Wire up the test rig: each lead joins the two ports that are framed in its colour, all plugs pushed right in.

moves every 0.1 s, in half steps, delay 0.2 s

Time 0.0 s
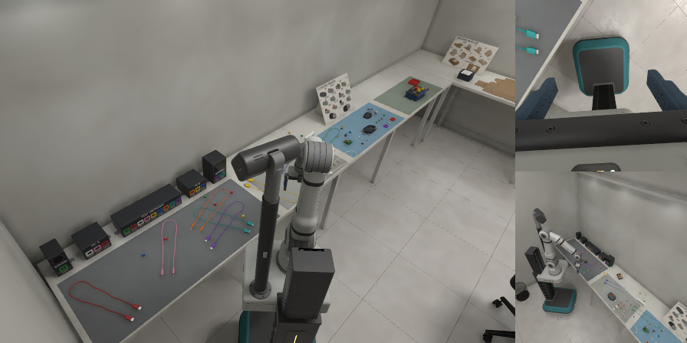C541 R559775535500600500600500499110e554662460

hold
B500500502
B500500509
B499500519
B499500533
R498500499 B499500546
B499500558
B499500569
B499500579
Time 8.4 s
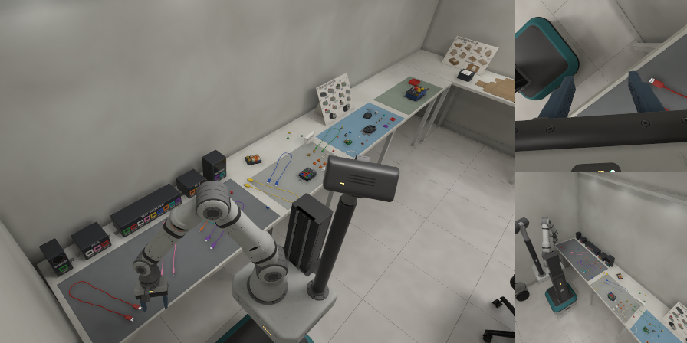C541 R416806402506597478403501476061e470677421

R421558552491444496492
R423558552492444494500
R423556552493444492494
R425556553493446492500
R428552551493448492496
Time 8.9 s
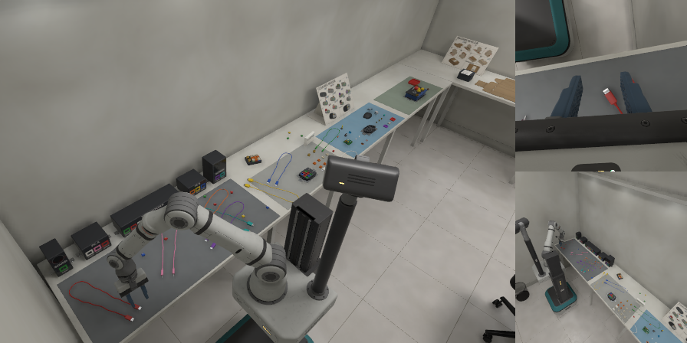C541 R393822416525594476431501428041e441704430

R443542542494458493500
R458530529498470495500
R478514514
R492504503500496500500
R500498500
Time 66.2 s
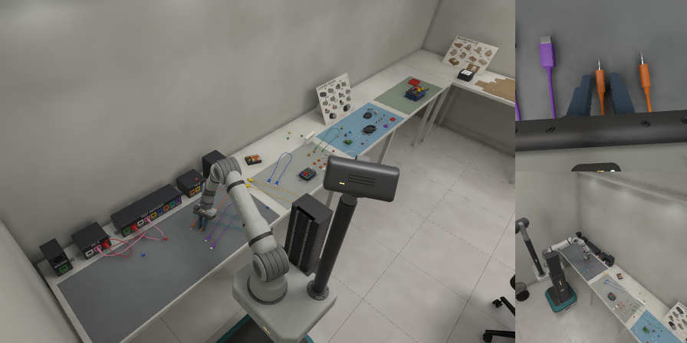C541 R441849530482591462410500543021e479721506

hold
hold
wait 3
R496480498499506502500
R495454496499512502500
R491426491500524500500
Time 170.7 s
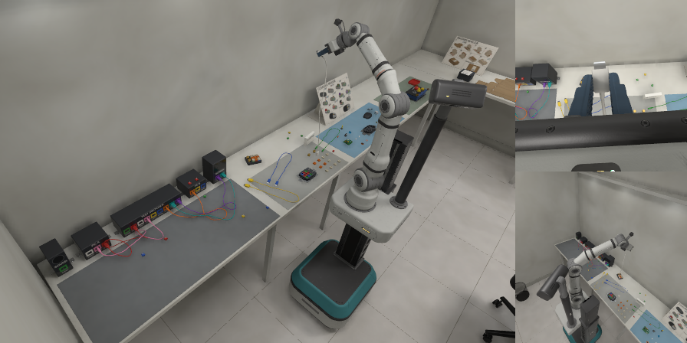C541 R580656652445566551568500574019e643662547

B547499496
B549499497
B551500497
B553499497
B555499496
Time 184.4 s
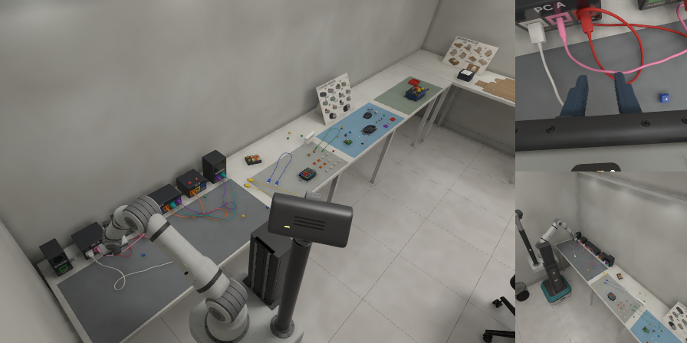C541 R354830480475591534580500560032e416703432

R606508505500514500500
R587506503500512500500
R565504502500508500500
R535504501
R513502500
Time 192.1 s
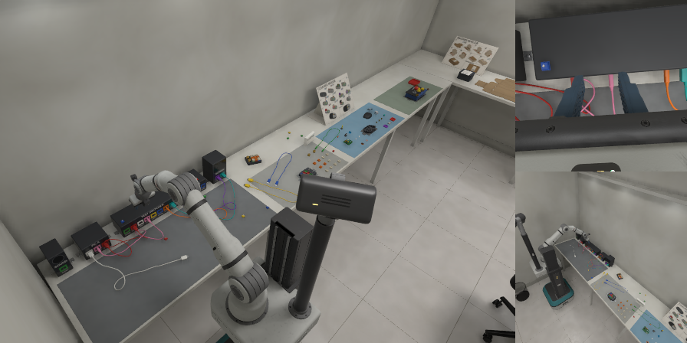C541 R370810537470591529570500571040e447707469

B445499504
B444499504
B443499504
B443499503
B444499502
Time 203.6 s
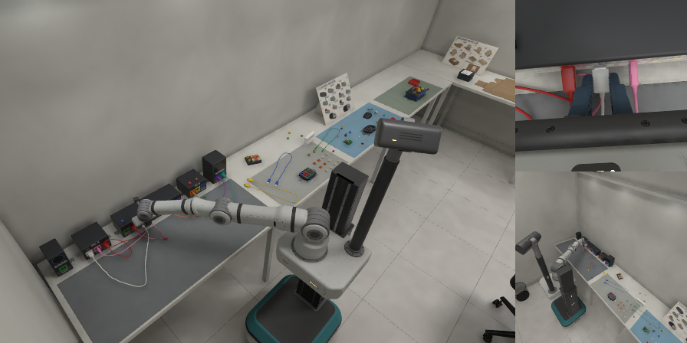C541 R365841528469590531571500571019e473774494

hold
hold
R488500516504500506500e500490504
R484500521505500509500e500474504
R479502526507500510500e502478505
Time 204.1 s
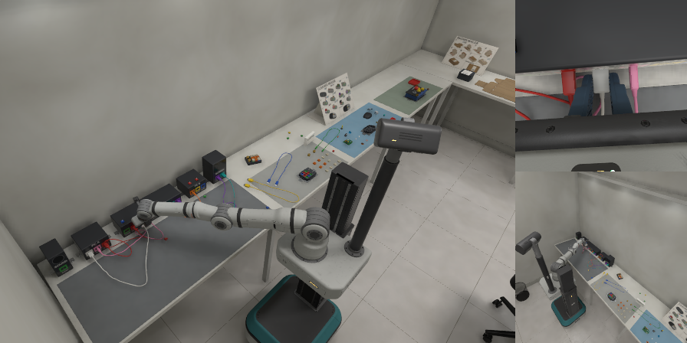C541 R365841528469590531570500571019e474779494

R478502528508500510500e503496503
R478502529508500510500
R478502528
R484500521504500506500e506522505
R491500516499500502500e509530504
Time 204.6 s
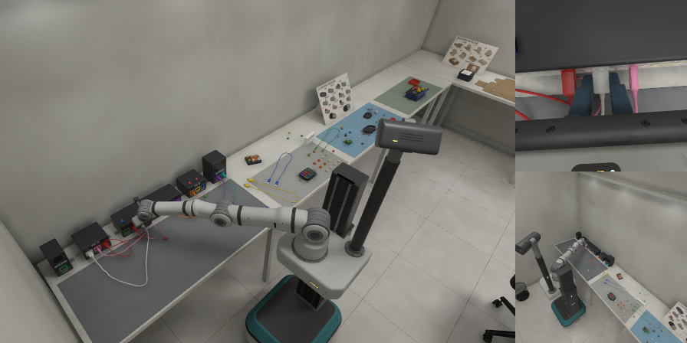C541 R365841528467589532570500571019e473774494

Re507526503
R491500514
hold
hold
hold
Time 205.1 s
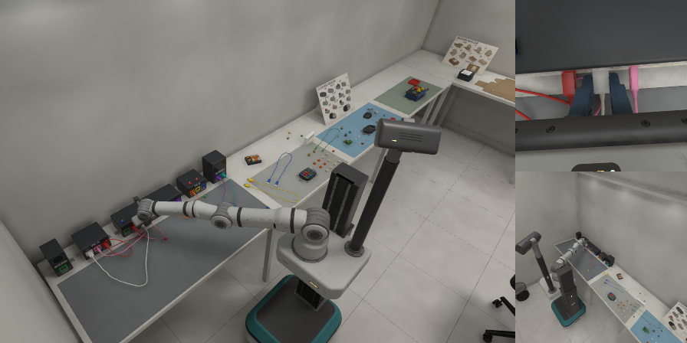C541 R365841528468590530570501571019e474778494

R493500515501500503510e503490503
hold
hold
R497502507
R498500508e502490501
R502482505
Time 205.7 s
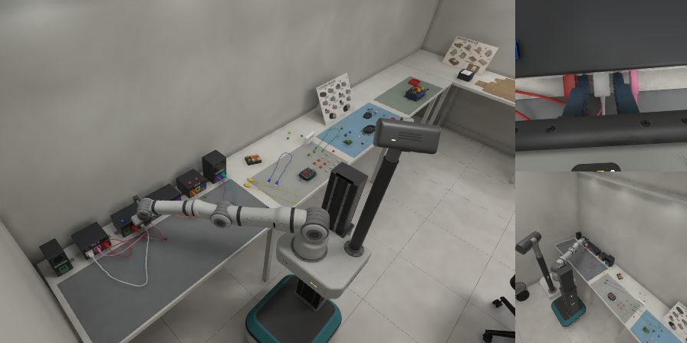C541 R364841529467590530570501571028e474776494

R505462503
R521446507502498501500
R542446515502496501500
R563460531500492500500
R580478546498490499500
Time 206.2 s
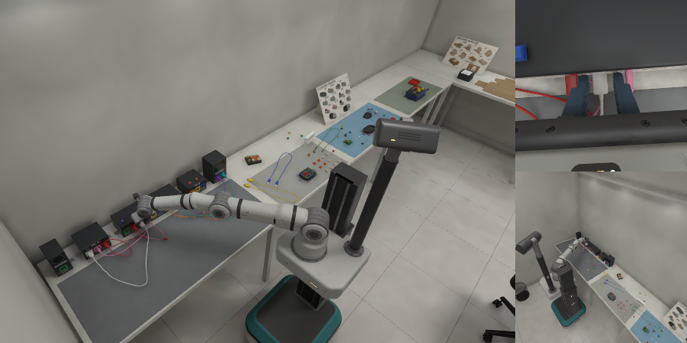C541 R367833530467589531570501572029e474750495

R590492557499488497503
R595502561501488498500
R594504563501486498505
R594504563499486497500
R593504565499488497500
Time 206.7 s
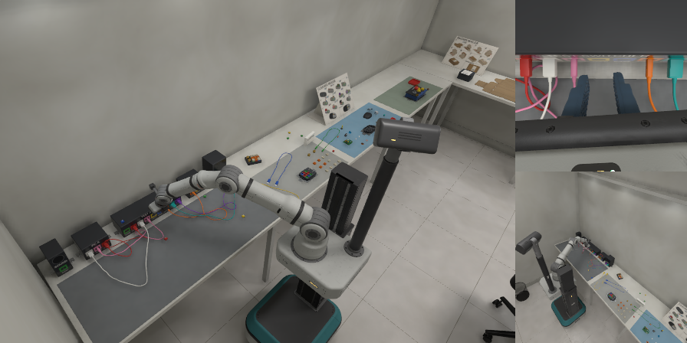C541 R386829542464589528563501578032e482727503

R591506564500488500500
R592504562500490500503
R594504563501490498500
R593504565501490498500
R593504565501490498500
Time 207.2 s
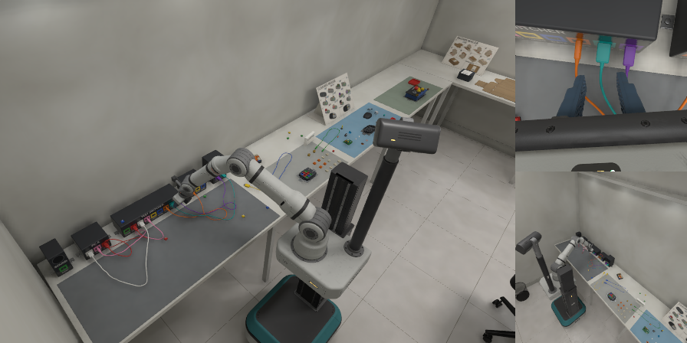C541 R412831560461589523553501585037e495713517

R593502565501492498500
R593504565499492497500
R593504565500492500503
R593504565500494500500
R594504563501494498500
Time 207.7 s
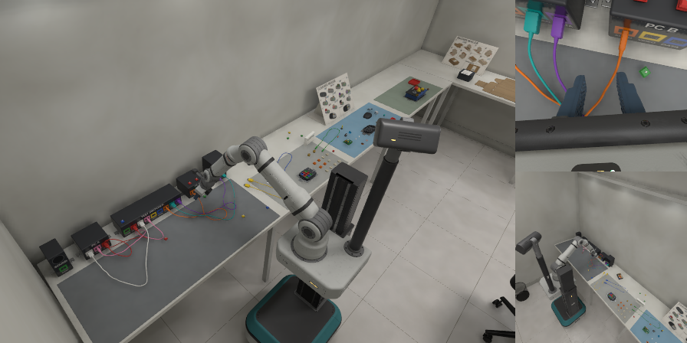C541 R436832577461590520547500588037e508708529

R594504563501494498500
R594504563
R594504563500496500500
R594504563500496500500
R593504565501496498500
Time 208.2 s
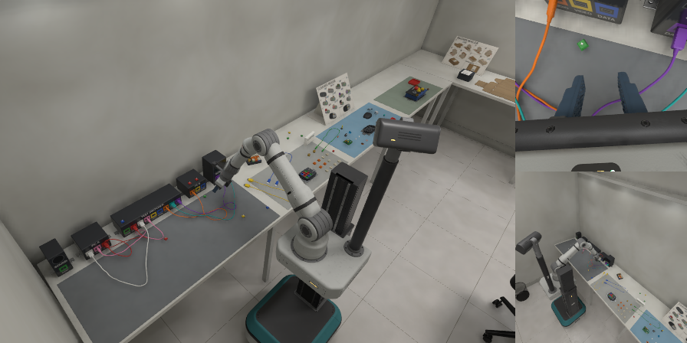C541 R461832593460590519543500590040e521706540

R593504565501496498500
R591504564
R594504563500498500500
R594504563500498500500
R591504564
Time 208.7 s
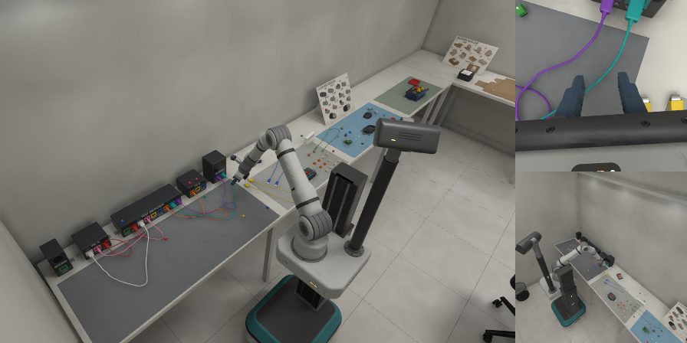C541 R485833610459590518540500592040e536708550

R589504561501498498500
R577504553
R560502541
R537502526
R515500511
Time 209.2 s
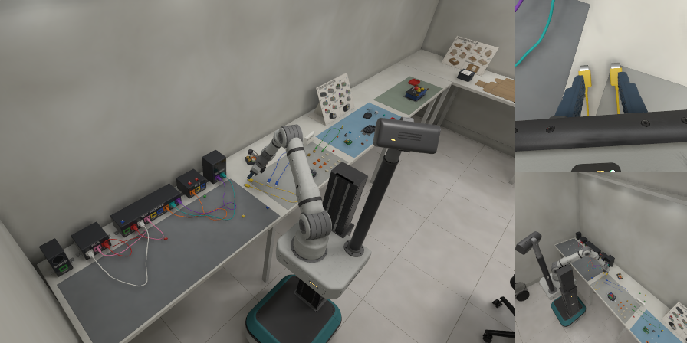C541 R507835625459590517538500592040e549712558

hold
R498498499500500500500
hold
hold
R493514501500500500497
R483532503
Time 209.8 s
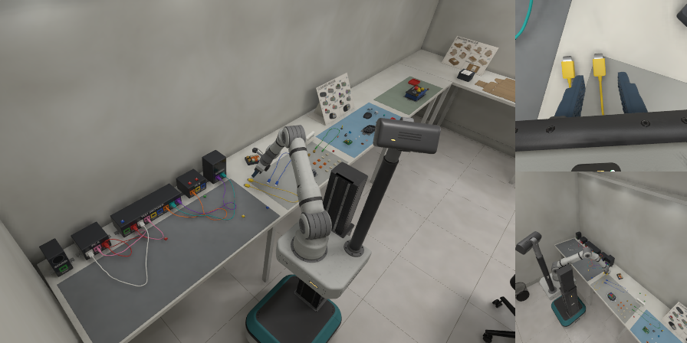C541 R510834628459590517538500592040e550713558

R475548506498500499500
R474554508
R482552505501502498495
R488542501
R496528500500500500500
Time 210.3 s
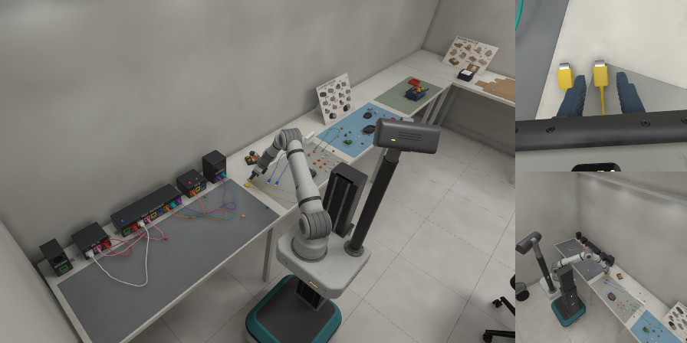C541 R505845629460590516538500592032e546722562

R497516501
hold
hold
hold
R500504500500500500469
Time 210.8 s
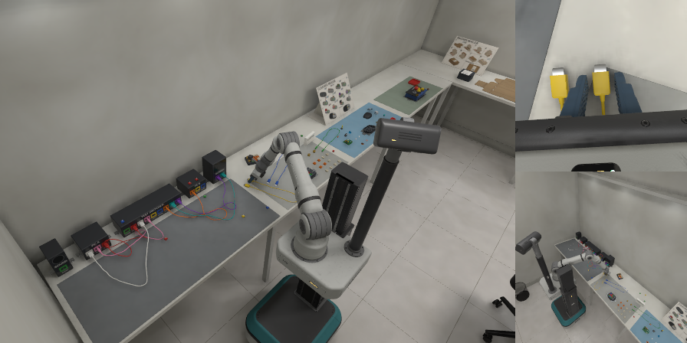C541 R504849629460590517538500592031e545725563

hold
hold
hold
hold
hold
hold
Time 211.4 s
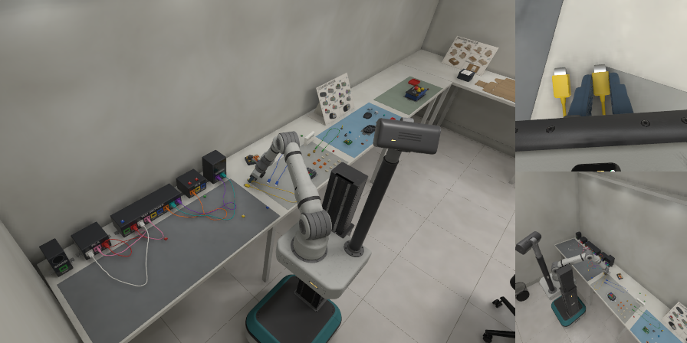C541 R504849629460590516538501592019e546725563

hold
R496482500
R486456496501502498500
R468430488500504500500
R453420478500504500500
R438416476500504500500
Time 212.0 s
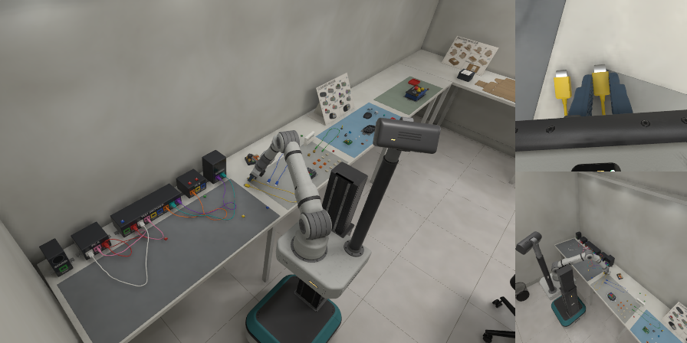C541 R502844628460590517539500592019e544719560

R431416473500506500500
R428416471500508500500
R427416468500508500500
R426416470499506502500
R426416470499506502500
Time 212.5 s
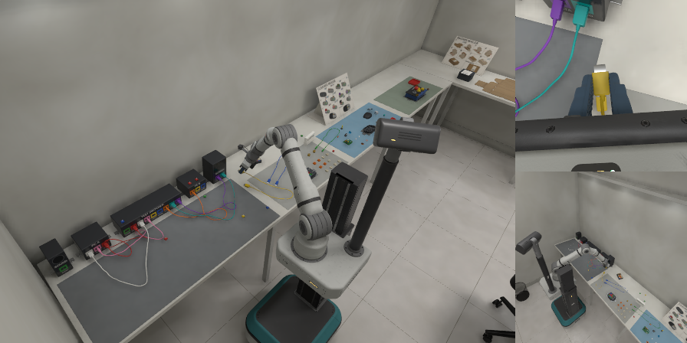C541 R486822622462590520544499590019e537704548

R426416470500506500500
R425418467500506500500
R422424464500508500500
R419430460499508502500
R415438454499508502500
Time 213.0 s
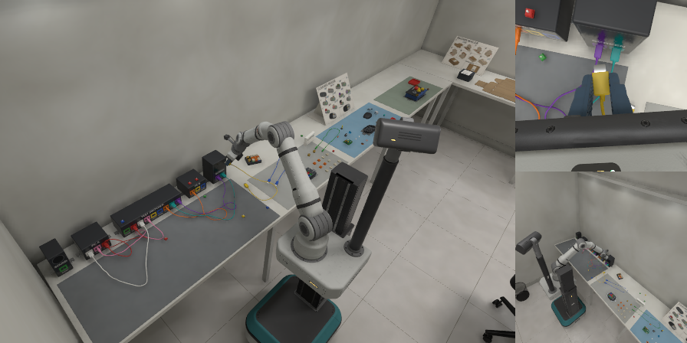C541 R467801613462590522549500587019e530695536

R412446448500508500500
R410458443500508500500
R408472438499508502500
R410488432499508502500
R412502428500508500500
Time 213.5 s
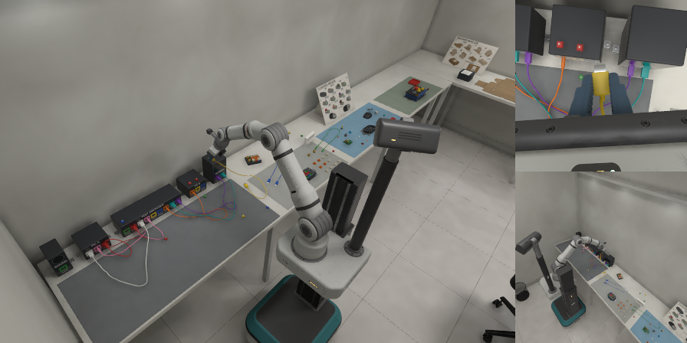C541 R444787600464590524556500583019e522692525

R413518427500508500500
R417528426499508502500
R422538426499506502500
R427548424500506500500
R431554426500506500500
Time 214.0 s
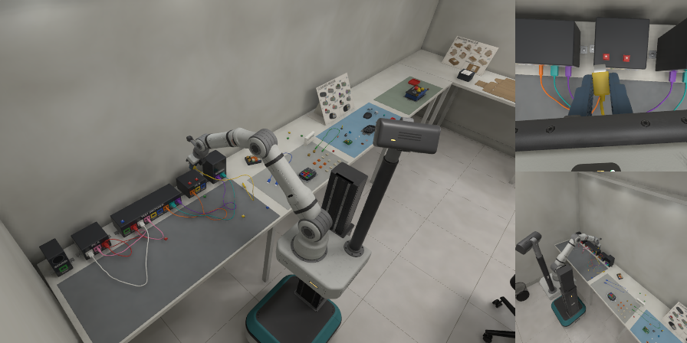C541 R422790582465590527562500579019e509697518

R434560428499506502500
R436562429499506502500
R436562429
R436562429500504500500
R436564429500506500500
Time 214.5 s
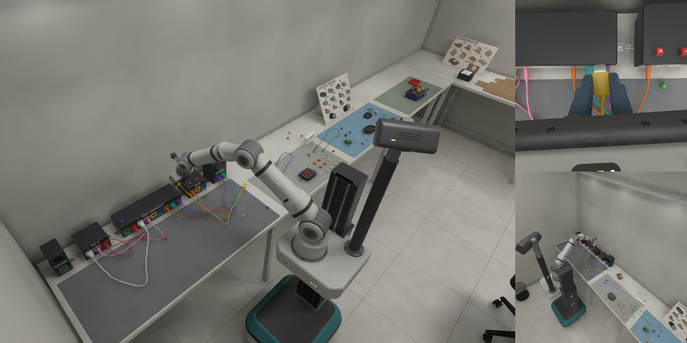C541 R405805563467590528566501575019e495708511

R440564430500506500500
R442564436499504502500
R448564445499504502500
R455566455
R463566470500502500500
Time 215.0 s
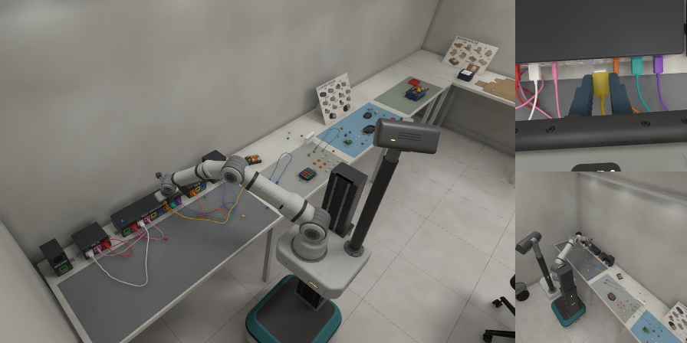C541 R390820547468590530569500573019e485721504

R474566484500502500500
R485558495
R490548502
R496526505
R499510502
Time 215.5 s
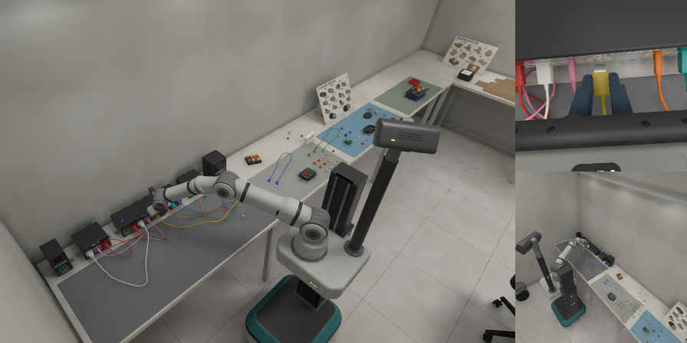C541 R382837540469590530571501571019e478738501

R500498500
hold
hold
R502502501
R502504501
hold
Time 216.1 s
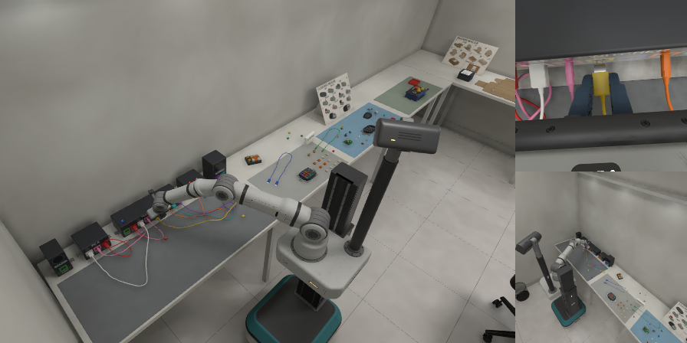C541 R381840540469590530570501571019e477742501

R497502503
R496500505
R495500506
R495500506
R493500506
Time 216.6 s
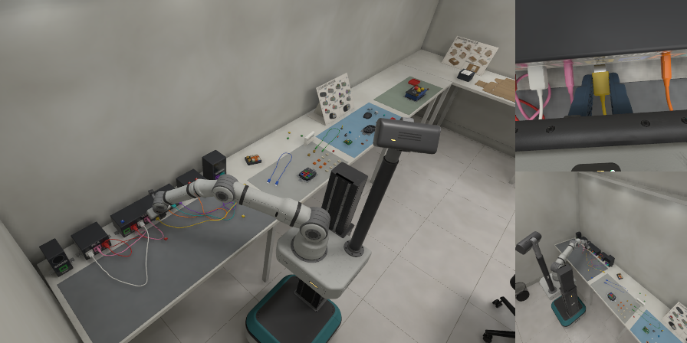C541 R380841541469590530570501571019e477743502

R492498507
R491498509
hold
hold
hold
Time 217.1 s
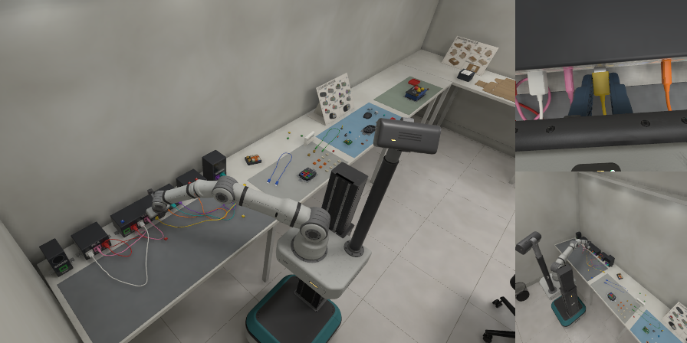C541 R379841542470591529570501571019e477746502

R490500511503500503500
R486500516505500504500
R483502518
R479502521505500504500
R483502518504500506500
R486502516504500506500
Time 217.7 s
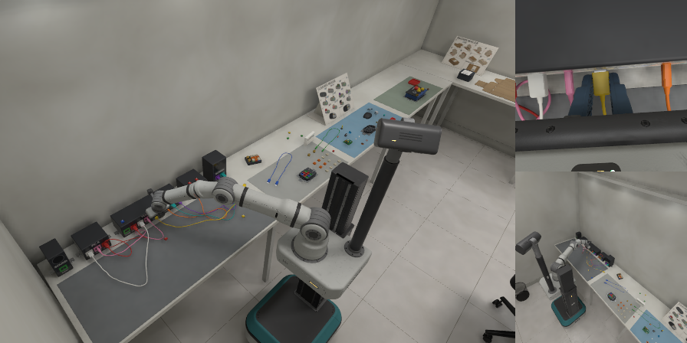C541 R379841542469590530570500571019e476747503

R490500511503500503500
R495498506501500503500
R496498505500500500500
hold
hold
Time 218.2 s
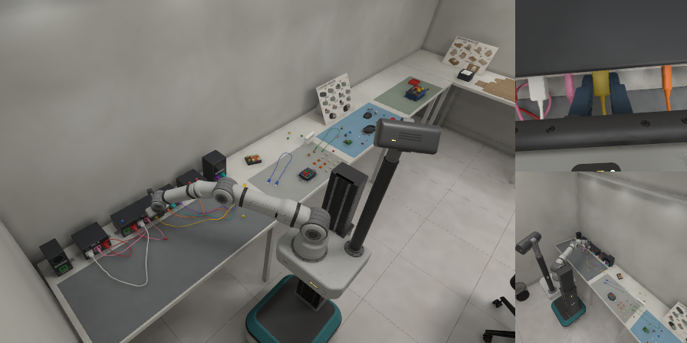C541 R378841543469590530571501571019e476747503

R498498504
R499498502501500503510
hold
R500498500500500500500
hold
